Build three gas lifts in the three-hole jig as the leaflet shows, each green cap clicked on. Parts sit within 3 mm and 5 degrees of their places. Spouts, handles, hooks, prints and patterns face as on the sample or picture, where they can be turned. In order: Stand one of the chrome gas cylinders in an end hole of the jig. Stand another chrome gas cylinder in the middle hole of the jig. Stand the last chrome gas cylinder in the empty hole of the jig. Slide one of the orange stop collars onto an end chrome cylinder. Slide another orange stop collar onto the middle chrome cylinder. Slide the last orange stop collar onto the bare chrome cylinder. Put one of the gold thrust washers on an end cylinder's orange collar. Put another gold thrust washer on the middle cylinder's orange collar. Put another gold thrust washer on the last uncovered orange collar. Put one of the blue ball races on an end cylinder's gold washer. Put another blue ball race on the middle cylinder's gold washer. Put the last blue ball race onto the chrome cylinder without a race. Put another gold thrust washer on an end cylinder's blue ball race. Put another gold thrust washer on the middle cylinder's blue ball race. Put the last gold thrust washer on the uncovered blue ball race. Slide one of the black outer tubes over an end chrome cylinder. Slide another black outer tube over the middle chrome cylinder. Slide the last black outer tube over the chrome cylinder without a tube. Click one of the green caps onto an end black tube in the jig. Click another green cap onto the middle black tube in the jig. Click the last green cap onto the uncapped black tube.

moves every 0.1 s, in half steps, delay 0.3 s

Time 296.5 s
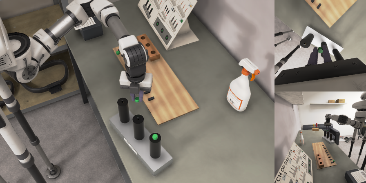C551 R489742438500600500599500484018e447688518

R501512494
hold
hold
hold
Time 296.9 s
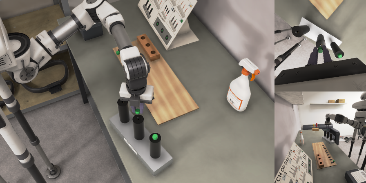C551 R489743426500600501598500482018e453687509

hold
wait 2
R500516500
R498534500500502498500
R498540500e505526505
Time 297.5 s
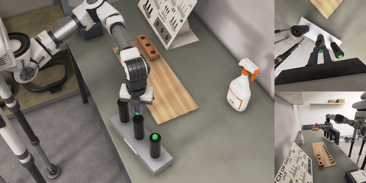C551 R489743426500600500598500482018e453687509

R500534500500500500500
R500526500
R500520500
R500518500
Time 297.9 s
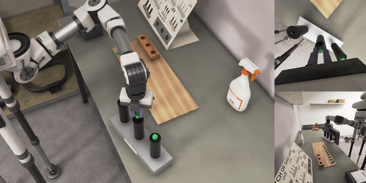C551 R489749426500600500598500481018e454690510

R500516500
R500520500
R500526500
R500532502
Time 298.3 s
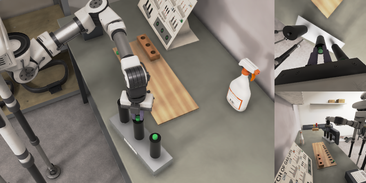C551 R489753426500600500598500482018e455692510

R500536502
R500538502500500502500
hold
hold
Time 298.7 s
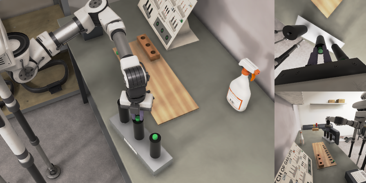C551 R489753426501600500598499482018e455692510

R500528502
R500518502
R500508502
R500498500
R500496500
hold
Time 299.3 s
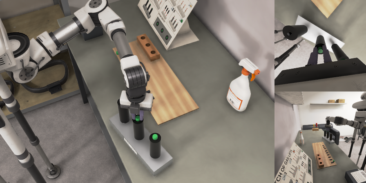C551 R489753426500600500598500482018e454692510

hold
R500500500
hold
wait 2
R500500500500500500513
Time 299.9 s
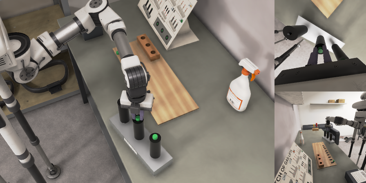C551 R489753426500600500598500482018e454692510

hold
hold
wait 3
R498492502
R499476506
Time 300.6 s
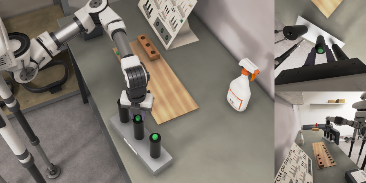C551 R489753426500600500598500482031e454692510

R496462521
R490458549500498500500
R484468577500496500500
R480488598500492500500
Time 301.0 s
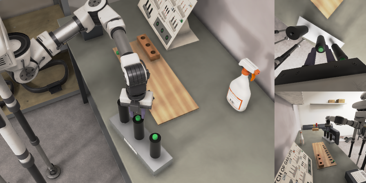C551 R489748428500600500598500482031e453690512

R478508607500490500500e427516579
R478522607500490500500
R478528605500490502500
R478532605500490502500
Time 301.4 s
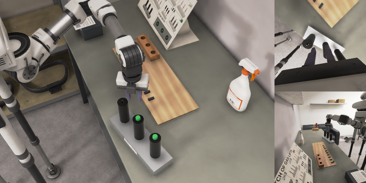C551 R485744445501600500599499486031e443688522

R477532603500490500500
R477532603500488500500e415528549
R480532605500488500500
R480534605500490502500
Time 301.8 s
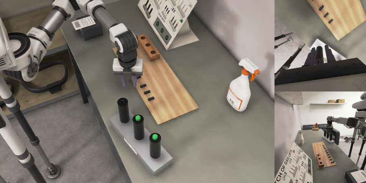C551 R480751470500600500600500494031e421694540

R477534603500490502500
R479532603502488500500
R479532603502488500500
R480534605500490500500e429524513
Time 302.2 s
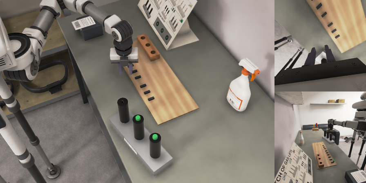C551 R475758493500600499600500502031e403700548

R480536605500490500500e433528511
R479536603500490500500e436528508
R479538601502488500500
R479540601502488500500
